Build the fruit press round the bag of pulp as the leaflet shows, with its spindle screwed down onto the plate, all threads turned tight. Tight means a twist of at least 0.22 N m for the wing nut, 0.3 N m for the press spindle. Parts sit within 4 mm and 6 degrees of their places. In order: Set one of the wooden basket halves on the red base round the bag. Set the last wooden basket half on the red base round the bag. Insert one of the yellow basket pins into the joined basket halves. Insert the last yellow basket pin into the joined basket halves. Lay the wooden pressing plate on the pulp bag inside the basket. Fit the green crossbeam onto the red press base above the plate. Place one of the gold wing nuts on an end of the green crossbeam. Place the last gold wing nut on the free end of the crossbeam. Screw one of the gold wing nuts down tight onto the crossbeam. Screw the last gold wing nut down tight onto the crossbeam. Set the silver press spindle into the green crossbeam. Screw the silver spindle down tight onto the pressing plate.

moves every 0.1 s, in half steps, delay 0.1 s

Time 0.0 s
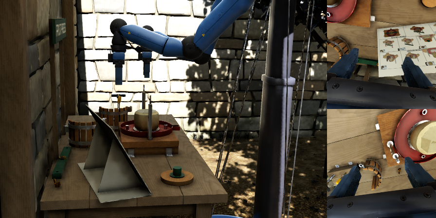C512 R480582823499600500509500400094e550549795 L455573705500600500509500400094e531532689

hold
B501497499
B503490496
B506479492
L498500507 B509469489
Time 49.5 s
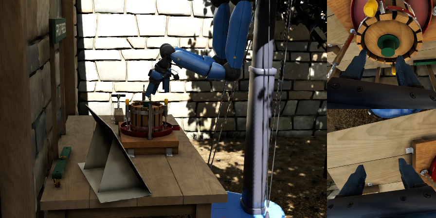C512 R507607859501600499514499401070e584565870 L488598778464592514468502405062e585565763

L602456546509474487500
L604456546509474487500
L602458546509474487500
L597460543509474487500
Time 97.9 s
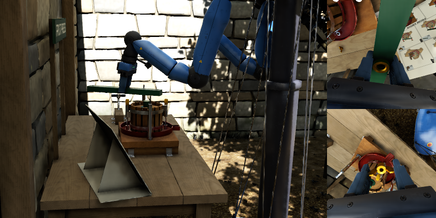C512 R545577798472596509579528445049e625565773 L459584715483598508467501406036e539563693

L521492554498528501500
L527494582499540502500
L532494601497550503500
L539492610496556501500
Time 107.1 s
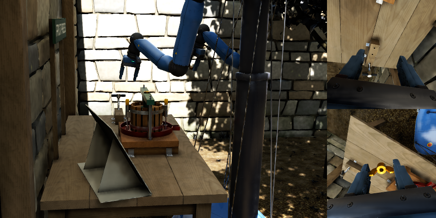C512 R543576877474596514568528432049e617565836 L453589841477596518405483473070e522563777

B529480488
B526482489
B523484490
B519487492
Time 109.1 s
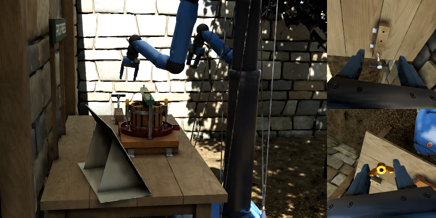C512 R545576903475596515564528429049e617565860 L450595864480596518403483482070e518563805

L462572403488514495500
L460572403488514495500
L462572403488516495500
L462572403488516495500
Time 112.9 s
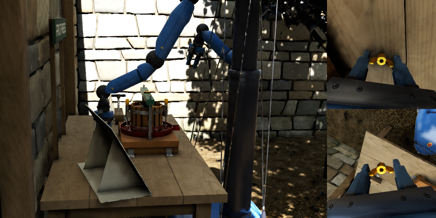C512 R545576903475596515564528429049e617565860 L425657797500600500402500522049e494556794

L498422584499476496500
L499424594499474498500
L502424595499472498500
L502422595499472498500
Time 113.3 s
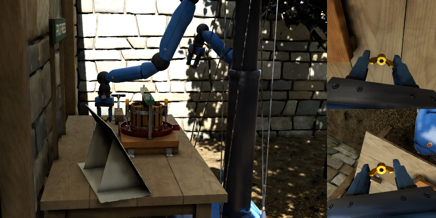C512 R545576903475596515564528429049e617565860 L425641813501600499400501505049e499559799

L503422593500472500500
L503422593501472502500
L503420593500472500500
L503420593500472500500
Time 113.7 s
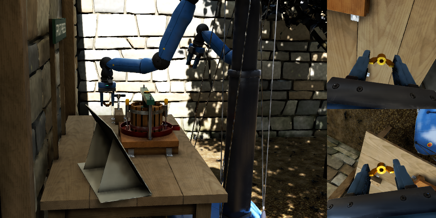C512 R545576903475596515564528429049e617565860 L426623834501600499401501484049e499558805

L503422593500472500500
L503422593500472500500
L503422593500472500500
L503422593500472500500
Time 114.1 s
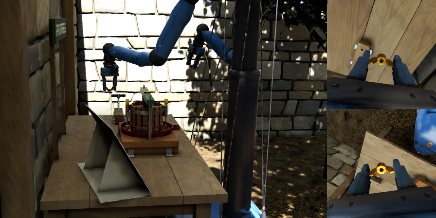C512 R545576903475596515564528429049e617565860 L427606855501600498407500462049e495554815

L503422591500472500500
L503422591500474500500
L504432580500476500500
L502448560500482500500
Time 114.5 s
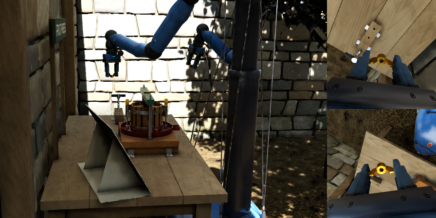C512 R545576903475596515564528429049e617565860 L427588875501600498417500444049e488546827

L501468535502490499500
L502486514
L501496502500498500500
hold
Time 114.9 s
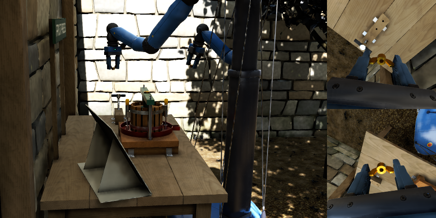C512 R545577903475596515564528429049e617565860 L428581884501600499423500436049e486540834

hold
B500499502
B499498507
B499495516
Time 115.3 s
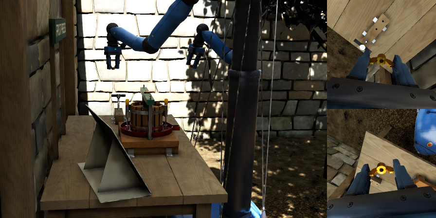C512 R545576903475596515564528429049e617565860 L428581884501600498423500436049e486540834

B498492524
B497489532
B497487540
B497485547
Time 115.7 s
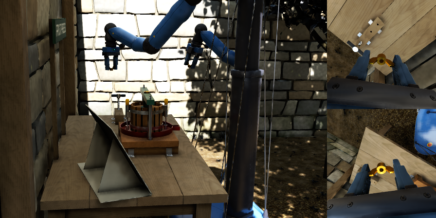C512 R541576901474596513569528433049e616565864 L426581874501600498428500431049e487540828

B496483553
B496481559
B496479564
B496478569
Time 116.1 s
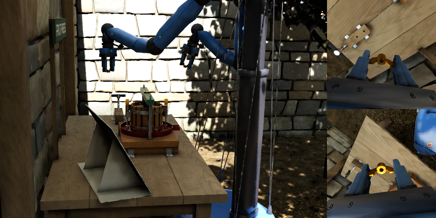C512 R534576896472596509579528446049e614565872 L425581851502600498440500420049e493540815

B495476573
B495475576
B495475578
B495475580
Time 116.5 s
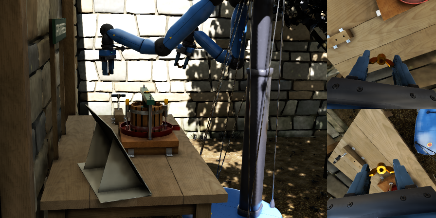C512 R526576888471596502589528465049e609565882 L429581819502600499460500408049e503540800

B495474580
B495474580
B495474579
B496475577
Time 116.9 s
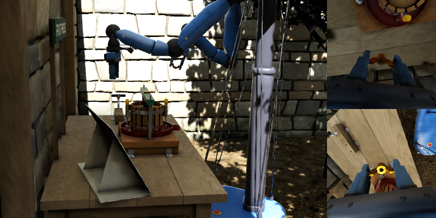C512 R519576876471596495595528488049e601565891 L442581786502600499484500401049e519540785

B496476574
B495478570
B495479565
B496480560
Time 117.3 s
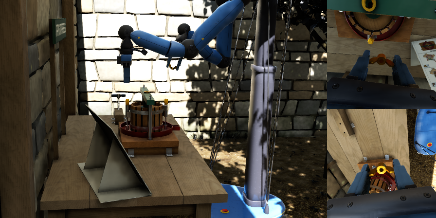C512 R515576865473596488595528510049e591565898 L461581759502600500507500400049e536540776

B497482555
B497485548
B497487541
B497489533
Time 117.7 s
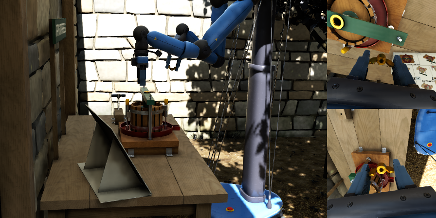C512 R514576856475596484592528526049e583565902 L479581742502600500524500403049e550540772

B498492526
B498495518
B499497510
hold
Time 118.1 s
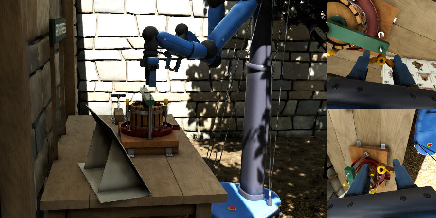C512 R514576851477596482590528534049e579565903 L489581735502600500532500405049e557540771

hold
hold
hold
hold
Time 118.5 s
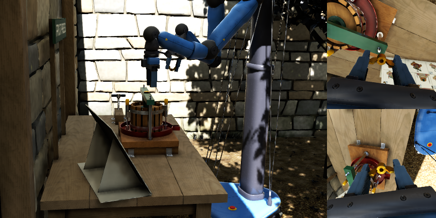C512 R514576851477596482589528535049e579565903 L490581735502600500533500405049e557540771

R480504481501502498500 L499514502498500501500
R457512456503502497500 L495530504
R434518433507502494500 L492536502496502501500
R420520421508504492500 L492530500
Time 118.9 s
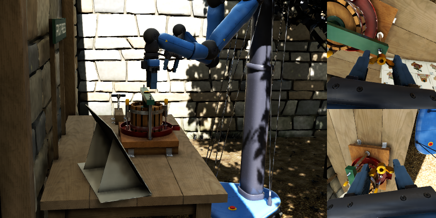C512 R509578846478596483590527534049e574565899 L489584736502600499533499405049e558541772

R416518414511504487500 L496518501
R419516412510504485500
R423516418512504484500
R428518422512504482500
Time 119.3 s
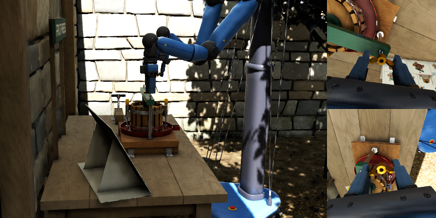C512 R491582828488599491593514533049e553559880 L488588736501600498532498405049e558542772

R443520437510502483500
R463522456509502487500
R481516476504502493500
hold
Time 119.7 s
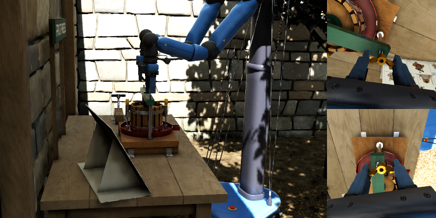C512 R478587814501600501595499532049e536547865 L488588736501600498532498405049e558542772

hold
hold
hold
hold
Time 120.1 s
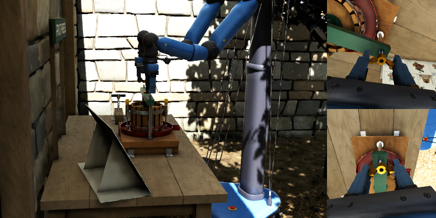C512 R478588813502600501595498532049e535545865 L488588736501600498532498405049e558541772

R498502499
R497502497501500502500 L500502500502500501500
R497504497501500504500 L501504502
R499506496 L501506502502500501500
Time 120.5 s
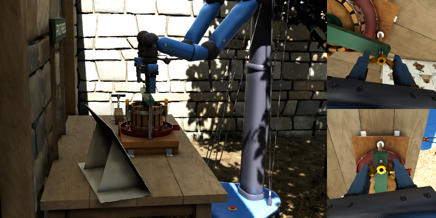C512 R477588813501600501595499531049e535545864 L488588736501600499532499405049e558542772

R501508498 L501506502
R500510500 L502508499
R501510502 L500510500
R500510500 L500510500
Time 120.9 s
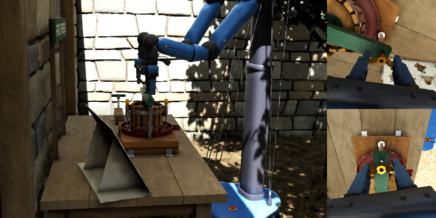C512 R477590812500600501595500532049e536545864 L488590736500600500532500405049e559542772

R500510500 L500510500
R500510500 L502510499
R500510500 L500510500
R500510500 L500510500
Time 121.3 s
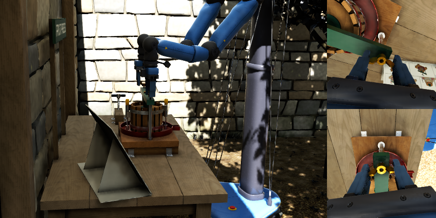C512 R477593812500600501595500532049e536546864 L488593736500600500532500405049e559542772

R500506500 L500506500
R500504500
L500502500
hold
hold
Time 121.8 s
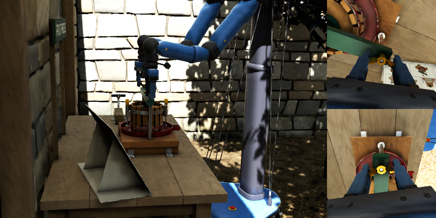C512 R477594812500600501595500532049e536546864 L488594736500600500532500405049e559542772

R500500500
hold
hold
hold
R500500500500500500513 L500504500500500500513
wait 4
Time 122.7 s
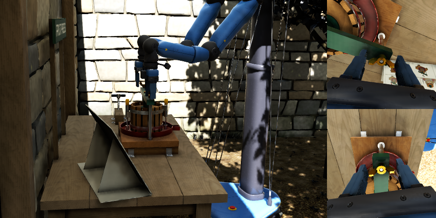C512 R477594812500600501595500532062e536546865 L488594736500600500532500405062e559542772

hold
R502498493 L493496498
R510494470 L472490489
R505492453 L455486494
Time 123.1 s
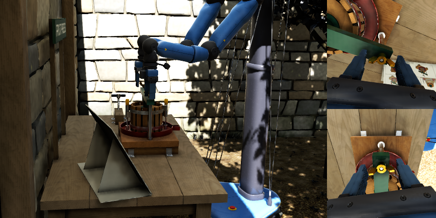C512 R478594811500600501595500531062e536546864 L487594735500600500532500405062e558542772

R470494459 L456490529
R446496471 L469496554
R461496488 L486498539
hold
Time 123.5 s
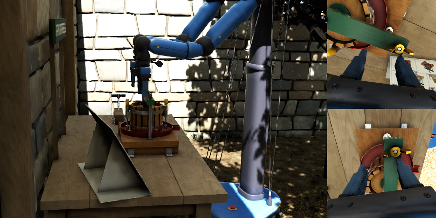C512 R471593802500600502595499532062e530537857 L479592742501600500532500405062e552536773

L502498501
hold
hold
R478500502 L503498520
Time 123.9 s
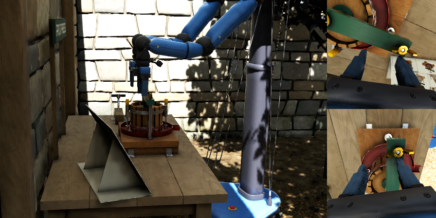C512 R471592803500600501595500532062e529536857 L479592742500600500532500405062e552537774

R455498510 L509496541
R461496530 L526498541
R478498548 L544498525
R500498558 L560500506
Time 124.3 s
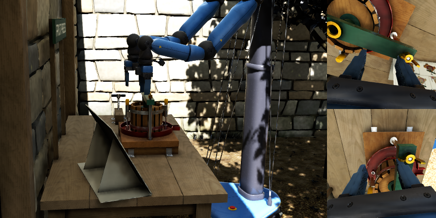C512 R463592807500600501595499531062e525533857 L483592749500600500532500405062e556541778

R520498557 L560500485
R542500530 L533500462
R555500497 L499500446
R547502468502498499500 L473500449
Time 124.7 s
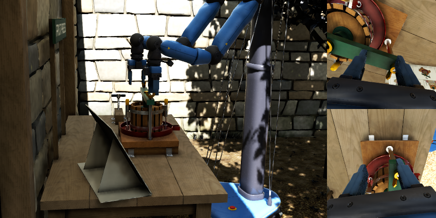C512 R469592816500600501595500531061e530542864 L492592744500600500531500405061e563547778

R527502449 L452500468
R502502439 L440500492
R480500443 L440500515
R459498472 L470500540
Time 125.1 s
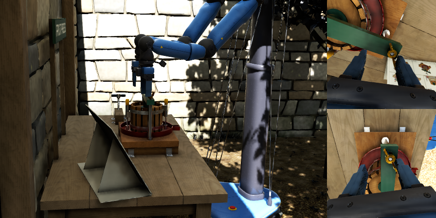C512 R473593805500600502595500532062e532541860 L482592740501600500532500405062e555539773

R448498506 L504498557
R455498533 L532498549
R477498550 L550500530
R500498558 L558500507
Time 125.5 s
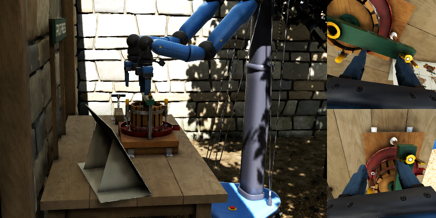C512 R463593807500600501595499532062e525533857 L483592748500600500532500405062e556542777

R520500557 L558500484
R543500527 L530500458
R554500493 L497500445
R545500467 L472500452
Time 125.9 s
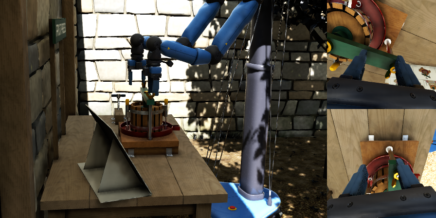C512 R469592816500600501595500532061e530542865 L492592744501600500532500405061e563547778

R525502449 L450500470
R502502439 L441500496
R479500446 L443500518
R458498476 L472500541
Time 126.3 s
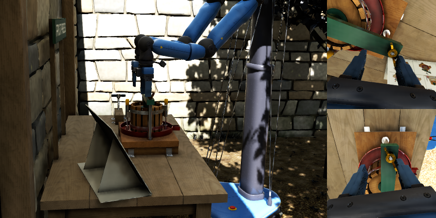C512 R473593805500600502595499532062e532540860 L481592740501600500532500405062e555539773

R446498509 L507498554
R456498535 L534498549
R477498550 L552500529
R502498558 L559500504
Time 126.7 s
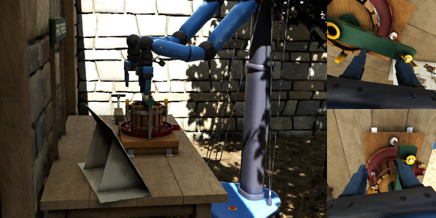C512 R463593807500600501595499532062e525533857 L483592749500600500531500405062e556542778

R523500554 L555500481
R544500525 L528500459
R556500491 L495500445
R546502464 L468500453
